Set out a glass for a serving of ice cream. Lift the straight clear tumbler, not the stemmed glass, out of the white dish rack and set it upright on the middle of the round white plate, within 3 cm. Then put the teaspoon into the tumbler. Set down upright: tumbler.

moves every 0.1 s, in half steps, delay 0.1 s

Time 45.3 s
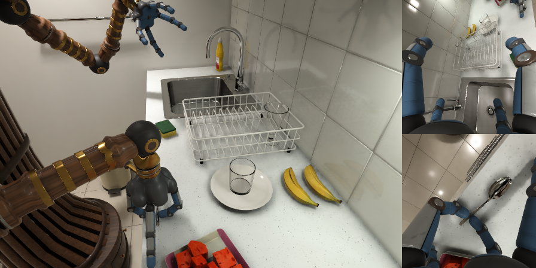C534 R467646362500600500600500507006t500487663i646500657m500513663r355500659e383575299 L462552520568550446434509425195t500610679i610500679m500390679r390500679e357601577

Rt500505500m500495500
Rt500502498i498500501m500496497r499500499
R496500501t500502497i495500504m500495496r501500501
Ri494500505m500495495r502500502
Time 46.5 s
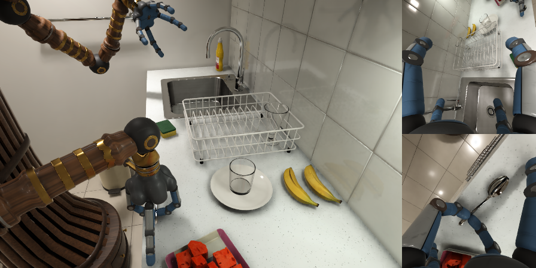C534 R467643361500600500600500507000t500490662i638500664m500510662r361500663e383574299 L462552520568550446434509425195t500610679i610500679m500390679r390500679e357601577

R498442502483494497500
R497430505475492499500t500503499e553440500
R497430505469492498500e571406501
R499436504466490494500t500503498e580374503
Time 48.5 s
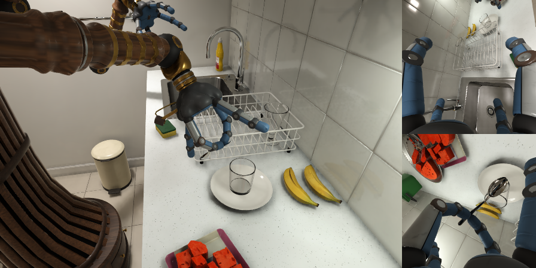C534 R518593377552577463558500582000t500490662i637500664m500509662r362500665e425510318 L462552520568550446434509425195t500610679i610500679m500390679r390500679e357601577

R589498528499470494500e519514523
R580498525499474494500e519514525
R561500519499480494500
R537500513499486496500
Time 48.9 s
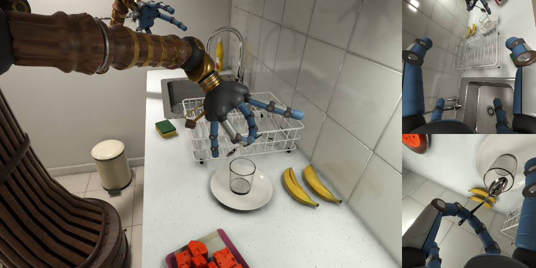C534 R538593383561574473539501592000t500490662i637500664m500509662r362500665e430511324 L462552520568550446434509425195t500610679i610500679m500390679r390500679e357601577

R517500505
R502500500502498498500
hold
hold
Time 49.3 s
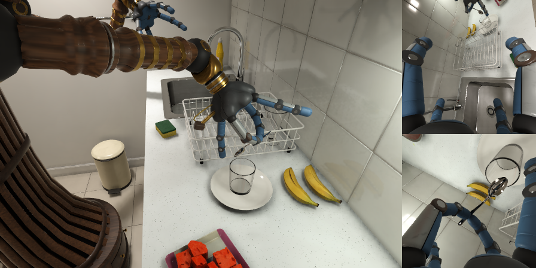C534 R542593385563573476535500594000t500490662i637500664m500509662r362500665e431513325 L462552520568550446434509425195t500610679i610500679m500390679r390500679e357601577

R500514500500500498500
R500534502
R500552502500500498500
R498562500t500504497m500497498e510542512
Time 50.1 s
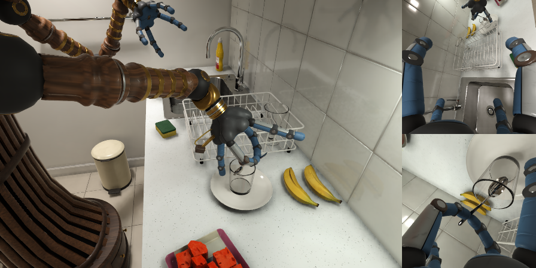C534 R542613385564573476535500594000t500491662i637500664m500510662r362500665e432524327 L462552520568550446434509425195t500610679i610500679m500390679r390500679e357601577

R498526498e506522511
R496520499
R496508501
R498500500
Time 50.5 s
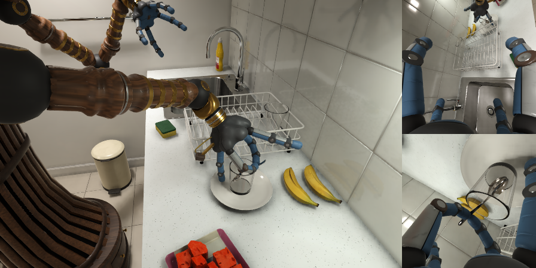C534 R542619385564573476535500594000t500491662i637500664m500510662r362500665e433528328 L462552520568550446434509425195t500610679i610500679m500390679r390500679e357601577

hold
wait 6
R498496498500500502500t500502498m500499499r498500499
R498496498503500506500t500499500m500499500r499500500
R500496500503500507500m500501500
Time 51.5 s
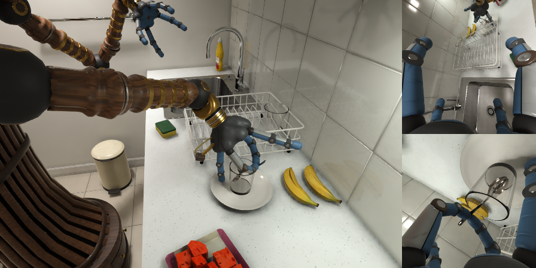C534 R542618385564573476535500594000t500491662i637500664m500510662r362500664e433529328 L462552520568550446434509425195t500610679i610500679m500390679r390500679e357601577

R498496500503500507500t500498500m500502500
R498496500503500507500t500498500m500503500
R498492500503500507500t500497500m500504500
R498480500501500506500t500492500i503500497m500508500r496500497
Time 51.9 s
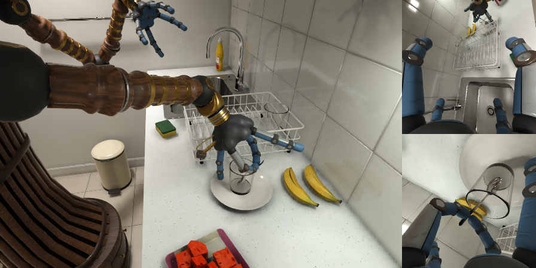C534 R542618385560577478535500594003t500489663i637500664m500511662r363500665e433528328 L462552520568550446434509425195t500610679i610500679m500390679r390500679e357601577

R498466500501500506500i506500495r493500495
R498444500503500507500i507500495m500505501e503466504 Le502500500
R498422498503500507500i506500496r495500495e500450502
R496408499504500509500r496500497
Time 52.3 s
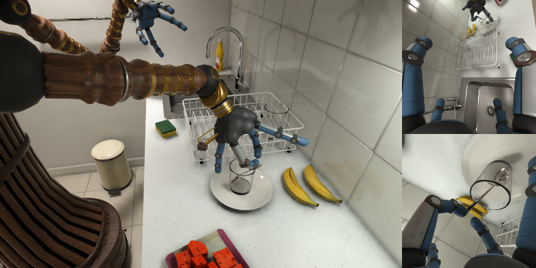C534 R542611385556581479535500594018t500481663i643500660m500518662r358500661e433522328 L462552520568550446434509425195t500610679i610500679m500390679r390500679e357601577

R490406500504500511500i501500499r496500496
R474412501505500513500
R451424501505500515500i502500498r498500498e488452490
R438442497505500513500i503500497
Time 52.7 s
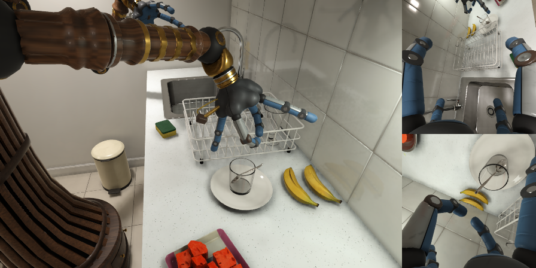C534 R539591385549585482535500594019t500481663i644500660m500519663r355500658e431511326 L462552520568550446434509425195t500610679i610500679m500390679r390500679e357601577

R435458498504500511500
R447474500502502510500
R467482500501502508500
R484494499
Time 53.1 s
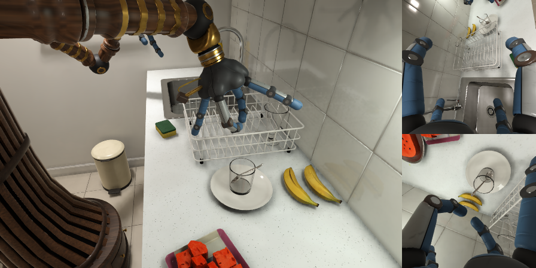C534 R526581385542590485535500594019t500481663i644500660m500519663r354500657e426503321 L462552520568550446434509425195t500610679i610500679m500390679r390500679e356601576

R494500499
hold
hold
hold
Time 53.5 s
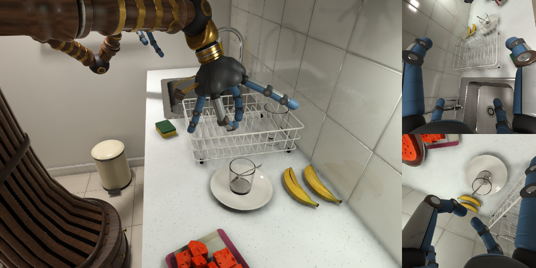C534 R525581385540591485535500594019t500481663i644500660m500519663r354500657e425503320 L462552520568550446434509425195t500610679i610500679m500390679r390500679e357601576

hold
hold
hold
hold
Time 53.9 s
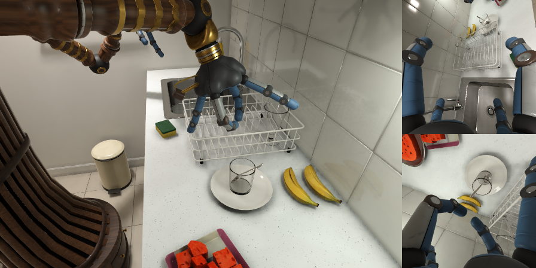C534 R525581385540591485535500594019t500481663i644500660m500519663r354500657e425503320 L462552520568550446434509425195t500610679i610500679m500390679r390500679e357601576

hold
hold
hold
hold
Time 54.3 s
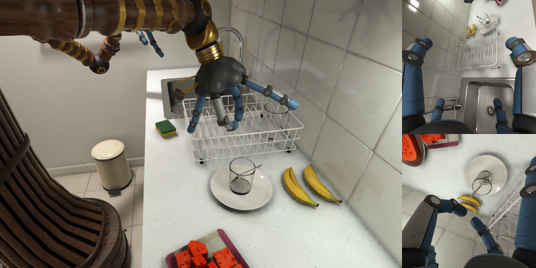C534 R525581385540591485535500594019t500481663i644500660m500519663r354500657e425503320 L462552520568550446434509425195t500610679i610500679m500390679r390500679e357601576

done
